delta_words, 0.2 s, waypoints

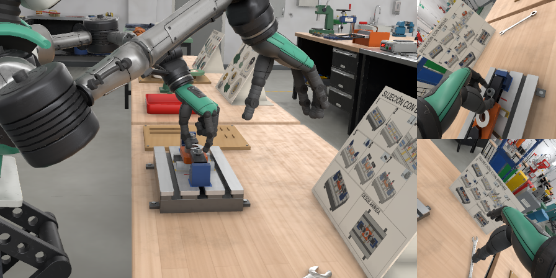R 124 179 814, 0 100 1, 92 0 40, 96, tips 15 -12 123, 21 106 124, 4 106 125, -13 107 122, -28 104 102. L -14 328 1103, -1 100 -1, -86 0 51, 17, tips 15 -25 124, 15 -70 125, 7 -44 73, -10 -40 65, -21 -39 59. Base. Camera 437, 1 27 96, 100 -4 0

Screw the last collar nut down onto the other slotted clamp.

R down 1 L near 1 ccw 26 close 1t500500500i500500500m500500501r500500501l500499500
